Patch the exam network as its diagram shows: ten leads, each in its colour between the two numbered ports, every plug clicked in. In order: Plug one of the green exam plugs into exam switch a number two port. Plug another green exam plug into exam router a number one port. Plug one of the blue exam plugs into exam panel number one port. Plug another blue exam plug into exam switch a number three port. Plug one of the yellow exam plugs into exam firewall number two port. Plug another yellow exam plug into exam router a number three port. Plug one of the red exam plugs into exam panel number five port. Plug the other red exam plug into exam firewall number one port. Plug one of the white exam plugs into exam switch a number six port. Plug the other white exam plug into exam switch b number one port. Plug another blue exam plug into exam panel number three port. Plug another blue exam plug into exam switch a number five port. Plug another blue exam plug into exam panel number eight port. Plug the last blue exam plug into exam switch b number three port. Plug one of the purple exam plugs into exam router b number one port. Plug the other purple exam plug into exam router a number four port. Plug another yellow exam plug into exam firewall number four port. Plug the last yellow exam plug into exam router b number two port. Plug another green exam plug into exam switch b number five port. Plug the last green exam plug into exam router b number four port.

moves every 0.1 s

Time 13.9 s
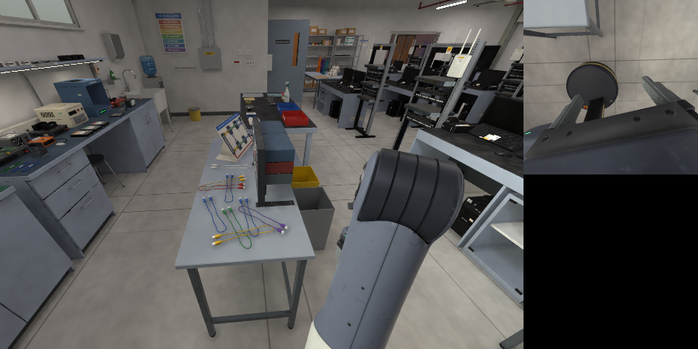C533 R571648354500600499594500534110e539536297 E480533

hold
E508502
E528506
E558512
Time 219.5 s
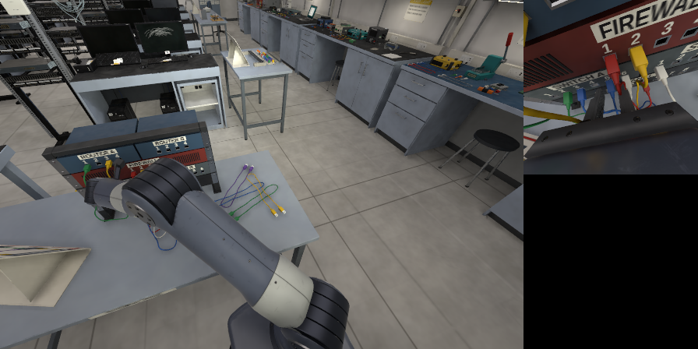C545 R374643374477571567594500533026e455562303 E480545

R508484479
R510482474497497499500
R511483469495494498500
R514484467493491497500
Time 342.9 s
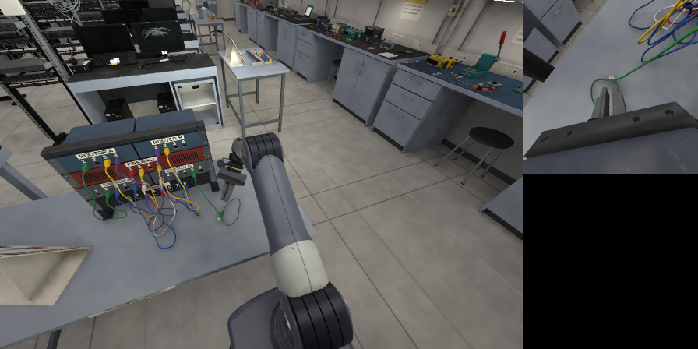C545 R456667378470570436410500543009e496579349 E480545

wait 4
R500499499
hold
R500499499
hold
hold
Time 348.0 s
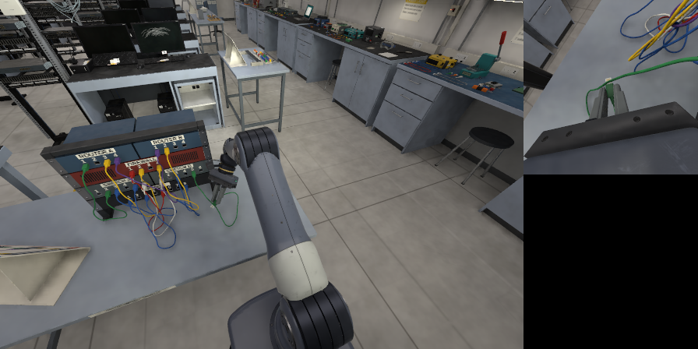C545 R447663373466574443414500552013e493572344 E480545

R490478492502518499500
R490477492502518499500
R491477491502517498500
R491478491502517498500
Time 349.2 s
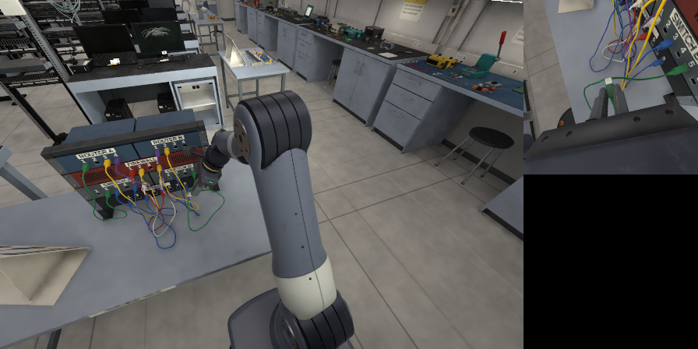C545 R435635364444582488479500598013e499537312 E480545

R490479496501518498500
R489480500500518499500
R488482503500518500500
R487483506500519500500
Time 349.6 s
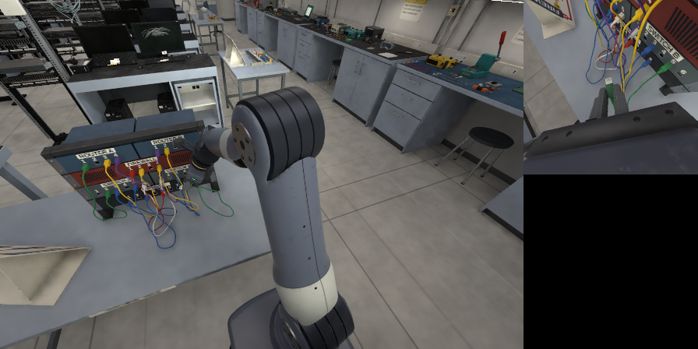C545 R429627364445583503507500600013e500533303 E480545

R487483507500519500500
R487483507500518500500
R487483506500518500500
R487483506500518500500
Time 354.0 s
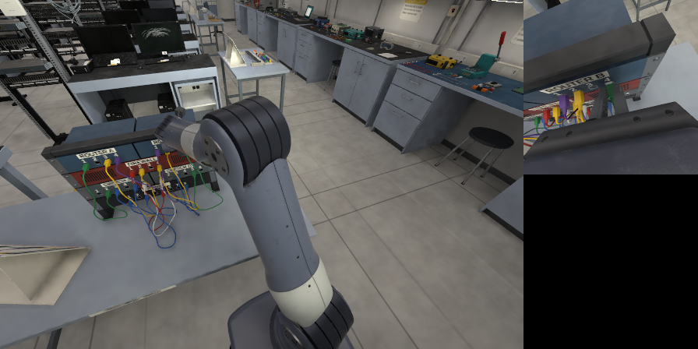C545 R424612399476571566594500534013e490536304 E480545

R498499509
R498499509
R498499509
R501500501501500500500
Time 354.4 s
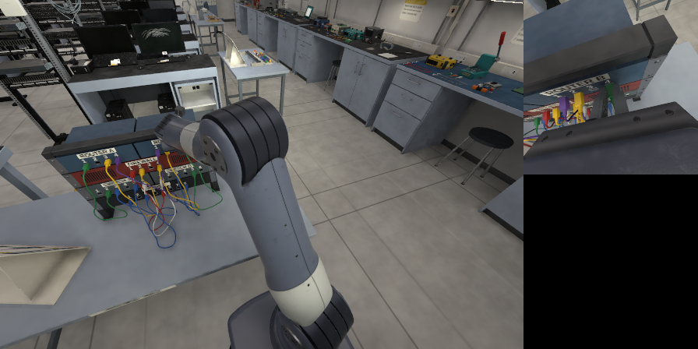C545 R423612400477572565594500534013e490536305 E480545

R501500501501500501500
hold
hold
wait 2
R501499500501500500500
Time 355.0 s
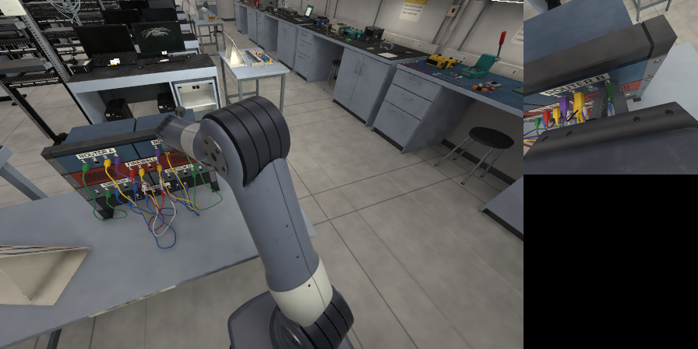C545 R423612399476571566594500534013e490536304 E480545

R502499499
hold
hold
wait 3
R502499499500500500514
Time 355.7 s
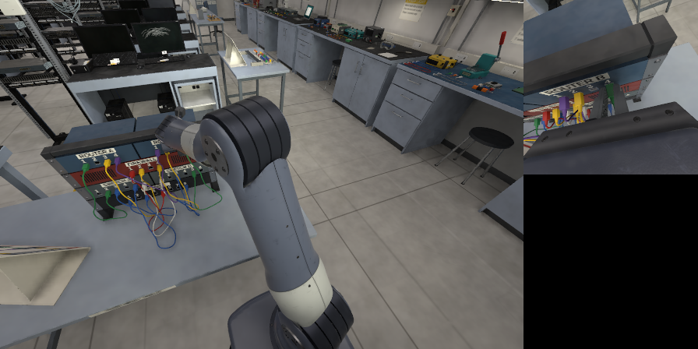C545 R424612399476571566594500534014e491536303 E480545

R502499499500500500508
hold
R501499499
R501498498
R502496496
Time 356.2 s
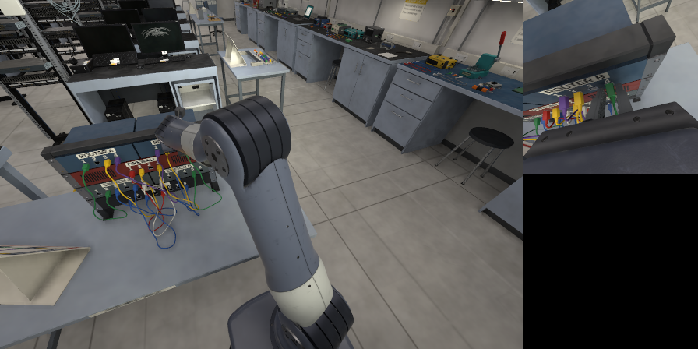C545 R424612399476571566594500534021e491536303 E480545

R504493492500500501505
R506490488
R507486483500500500500
R508484480498500499500
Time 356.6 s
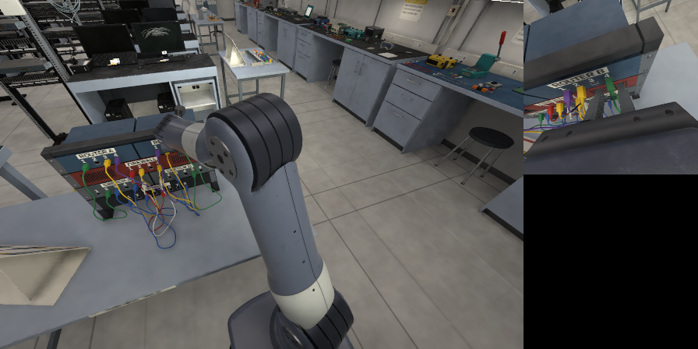C545 R426608394476571566594500534026e494533299 E480545

R510483478496500498500
R512485476492500497500
R513487477490500496500
R513488479488500496500
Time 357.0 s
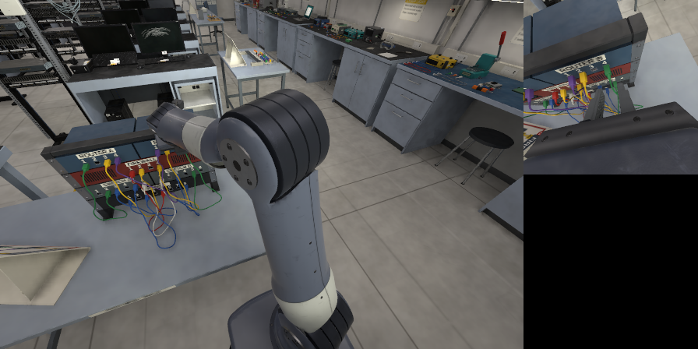C545 R430601384479578559594500534026e499529292 E480545

R511492483489500497500
R508495488492500498500
R505497493496500498500
hold
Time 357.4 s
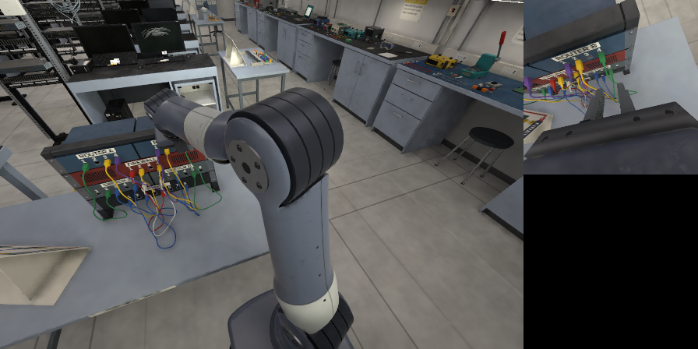C545 R433599379482585549594500534026e501528291 E480545

hold
hold
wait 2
R502500501
hold
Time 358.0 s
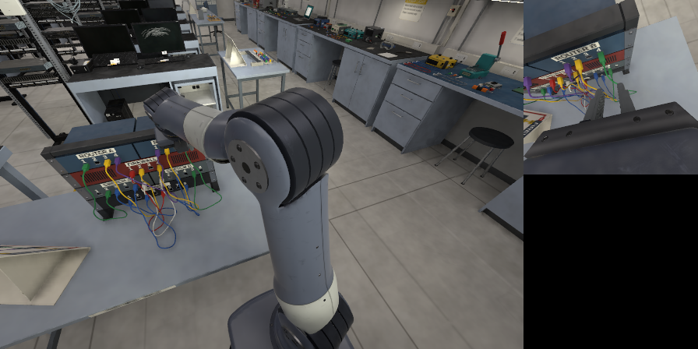C545 R434599379482585549594500534026e501528291 E480545

hold
hold
B503503500
B513511500
B525520500
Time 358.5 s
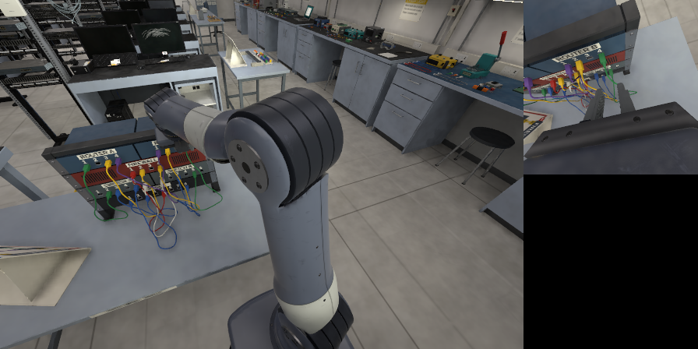C545 R433599379482585549594500534026e500528292 E480545

B532526500
B531525500
B523518500
B511508500
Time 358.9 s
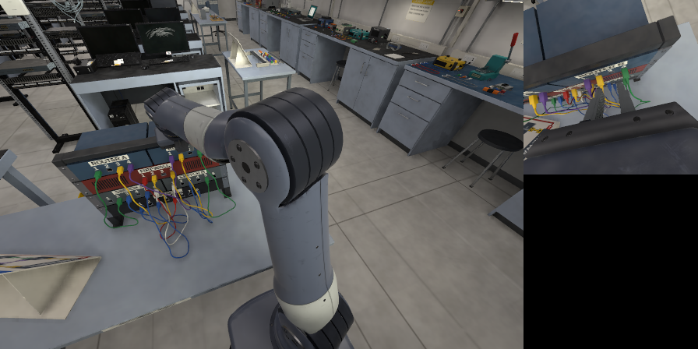C545 R434599379482585549594500534026e502528290 E480545

hold
hold
hold
hold
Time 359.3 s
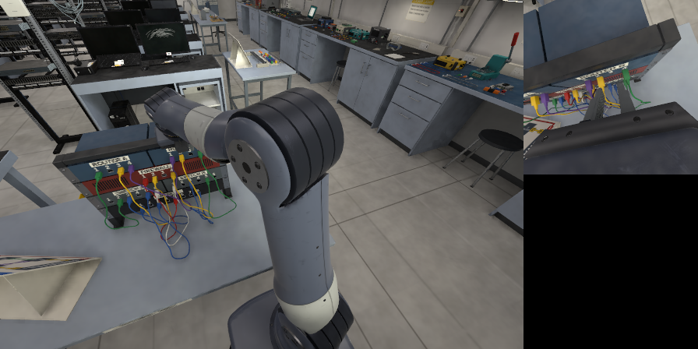C545 R434599379482585549594500534026e501528291 E480545

hold
hold
R502498498499500500500
R503497495497500499500
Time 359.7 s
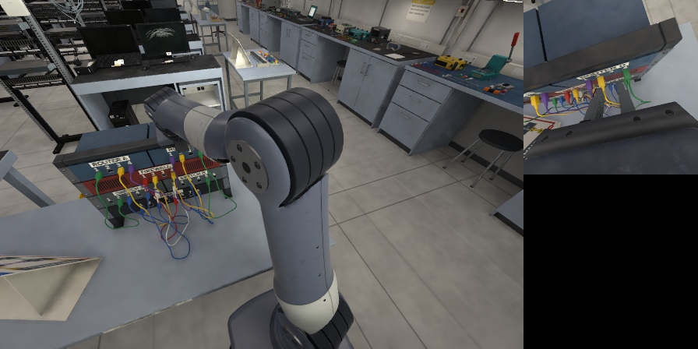C545 R434599378482586548594500534026e501528291 E480545

R505496492495500498500
R506495489494500498500
R506494488493500498500
R506494488493500498500
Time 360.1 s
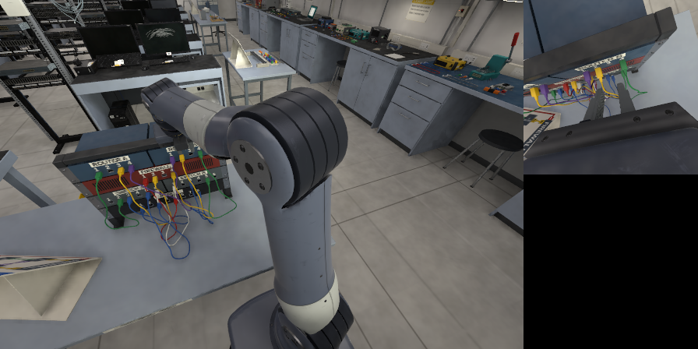C545 R436597374485591540594500534026e502528290 E480545

R505496491494500498500
R504497493496500498500
hold
R502499499
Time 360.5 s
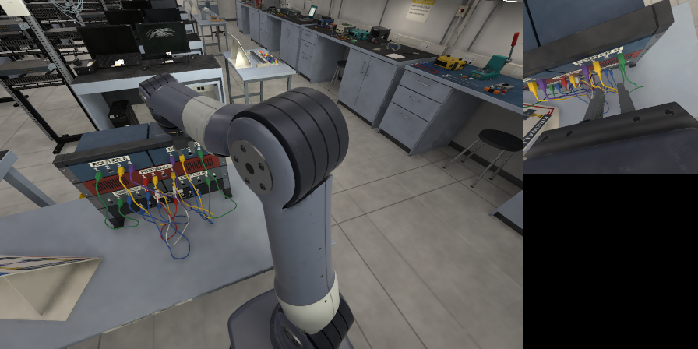C545 R437596372487593536594500534026e502528290 E480545

hold
hold
R497500498
R491500496
R482499493
